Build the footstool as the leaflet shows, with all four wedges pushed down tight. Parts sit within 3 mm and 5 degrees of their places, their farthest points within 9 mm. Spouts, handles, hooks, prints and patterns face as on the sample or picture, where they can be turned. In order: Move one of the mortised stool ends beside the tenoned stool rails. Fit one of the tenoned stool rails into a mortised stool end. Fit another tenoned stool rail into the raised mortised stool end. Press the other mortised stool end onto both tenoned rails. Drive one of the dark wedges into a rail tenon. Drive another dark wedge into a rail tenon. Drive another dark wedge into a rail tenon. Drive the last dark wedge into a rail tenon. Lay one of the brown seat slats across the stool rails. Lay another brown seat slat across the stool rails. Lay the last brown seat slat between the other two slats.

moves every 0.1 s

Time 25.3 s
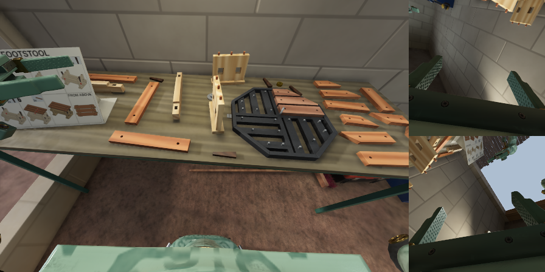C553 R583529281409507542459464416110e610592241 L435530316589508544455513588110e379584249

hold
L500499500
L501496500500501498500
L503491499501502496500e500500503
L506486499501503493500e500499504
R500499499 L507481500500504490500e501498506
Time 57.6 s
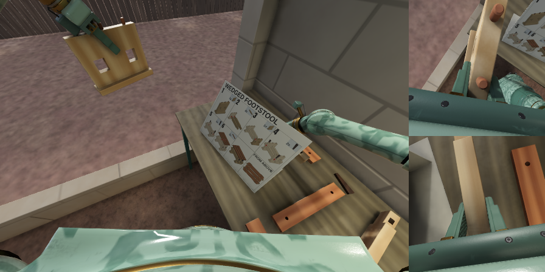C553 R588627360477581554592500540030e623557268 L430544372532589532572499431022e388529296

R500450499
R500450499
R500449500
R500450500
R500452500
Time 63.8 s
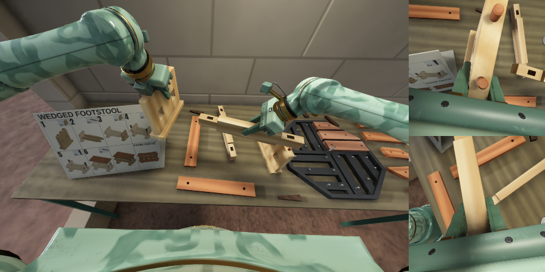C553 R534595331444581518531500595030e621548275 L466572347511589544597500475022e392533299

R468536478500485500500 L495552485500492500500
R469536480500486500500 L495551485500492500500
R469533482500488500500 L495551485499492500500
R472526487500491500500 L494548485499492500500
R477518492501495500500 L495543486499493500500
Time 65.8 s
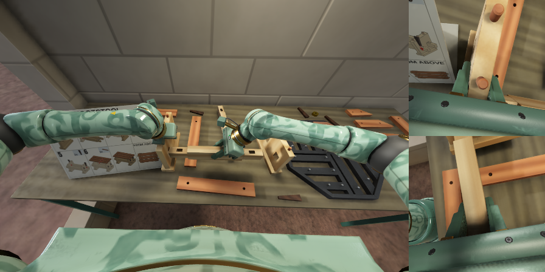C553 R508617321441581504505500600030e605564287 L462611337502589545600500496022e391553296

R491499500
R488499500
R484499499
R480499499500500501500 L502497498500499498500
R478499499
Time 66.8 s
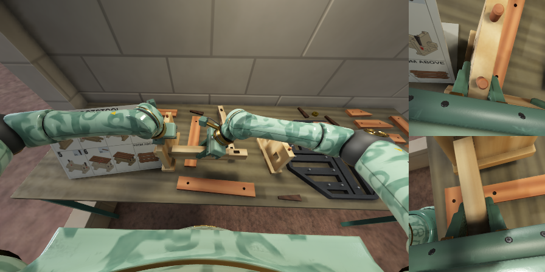C553 R493617322440580504506500600030e593567293 L462611337502589545600499497022e391553295

R489500499500500502500 L506497498500496496500
R489499499 L505497498500496496500
R489499499500500502500 L505497498500497496500
R489499498 L506497498500497495500
R488499498500500503500 L508497498
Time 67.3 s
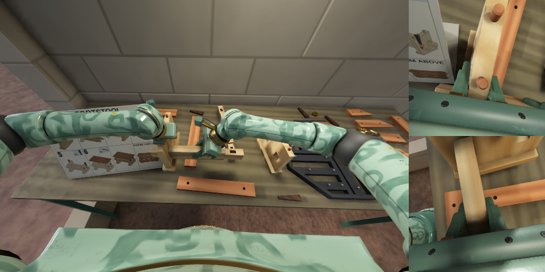C553 R490618322441580504505499600030e590567294 L462612337502589545600499499022e391554295

R488499498 L509496497499496493500
hold
L508496497499496494500
R494498497 L507496497499498495500
R496498497 L506496497499499496500
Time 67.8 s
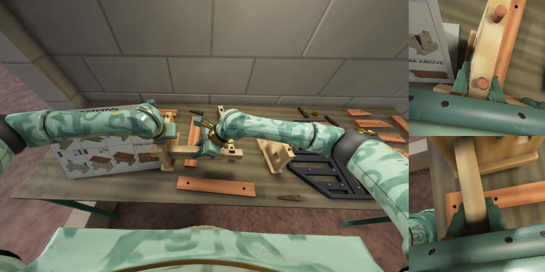C553 R489618322440580503505500600030e590568294 L462611337501589545600499499022e391553296

R498499498501500502500 L504497497500500497500
R499500498 L503497497500501498500
R500500498500500503500 L502497498499500499500
L501497499499500499500
R501500499500500502500 L501497499500500499500
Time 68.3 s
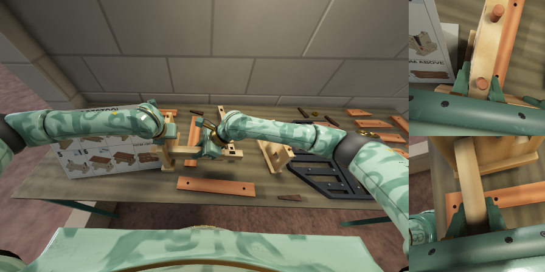C553 R490618322438579504505500600030e590568293 L462611337502590544600500496022e391553296

R501500499500500502500
L500498498
hold
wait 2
R500499499500500501522
L500497499
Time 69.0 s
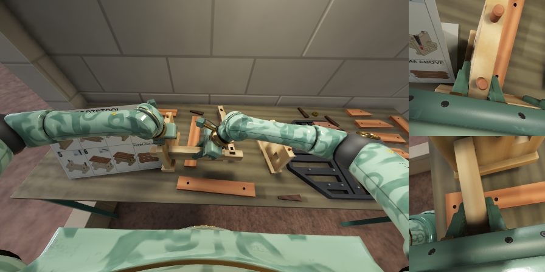C553 R490618322437578503505500600042e591569293 L462611337502589545600500496022e391553295

hold
hold
R501498499
R502493499
R505485499
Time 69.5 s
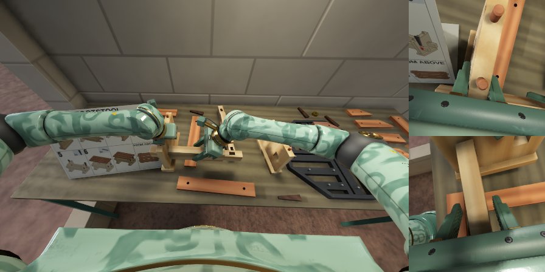C553 R491616322437577503505500600052e592568293 L462611337501589545600500496022e391553296

R507476499
R508469499
R507467499
R504472498
R502481499
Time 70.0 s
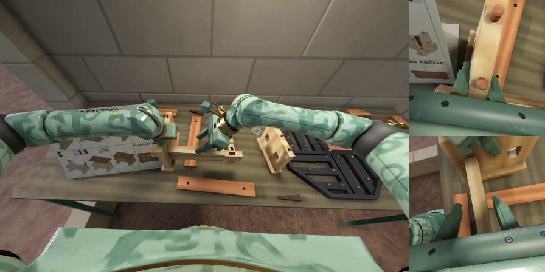C553 R494601322437577504505500600052e596560294 L462611337501589545600500496022e391553296

R501489501500501500500 L501497498500501499500
R503495504500504500500 L503497496500503499500
R506498510500508500500 L507497495499507499500
R510499516500513500500 L511497494499512499500
R514500521500517499503 L514497495500514499500
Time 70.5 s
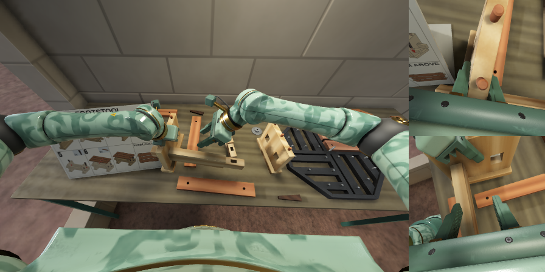C553 R497599327438578513520500598052e598558294 L465611335507590544598500482022e391554295

R516500524500519499500 L516497496500516499500
R516500525500519500500 L517496501500517498500
R516499525500519500500 L517496508499517498500
R516499525500519500500 L517496517499517499500
R516499524500519500500 L517496526500517499500
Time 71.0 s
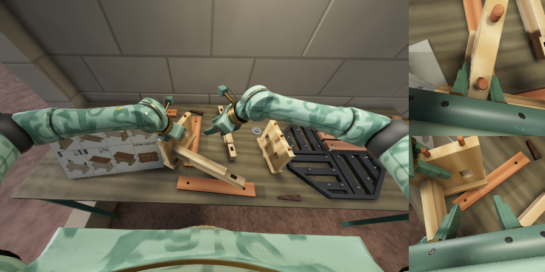C553 R506599341447578533554500584055e601557292 L475611340522590538587499451022e393554297

R517502524500520499500 L516497534500517499500
R517506524500520499500 L515496540500515499500
R516512524500519500500 L513496542500513500500
R516518523500519500500 L511496540500511500500
R517523523500519499500 L509496533500508499500
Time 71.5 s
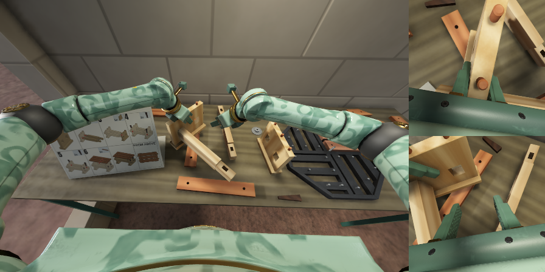C553 R516606354463579549581500559055e600560292 L482611362532589531570500429022e404554303

R518525523500519499500 L505496522500504499500
R517525522500519500500e490510501 L502496512
R517524522500519500500 L501496503499500499500
R518525522500520499500 L500496499
R518525522500520499500
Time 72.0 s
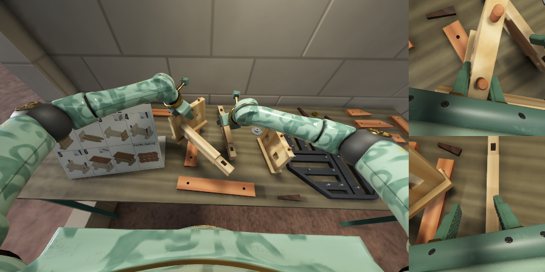C553 R526621367484580559596500526055e594566293 L484611367534589531569500427022e409555305

R515525520500517500500 L499496499499500500500
R512525517500513500500
R509521511500509500500 L500497498
R504514506 L500497498498500499500
R500508502500502500500 L500497498
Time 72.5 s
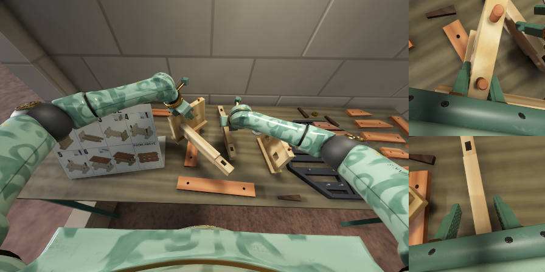C553 R531632374495580560600500509055e586572293 L483611367533589530568499427022e409555305

hold
R500499499
hold
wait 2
R500503500
R500508501
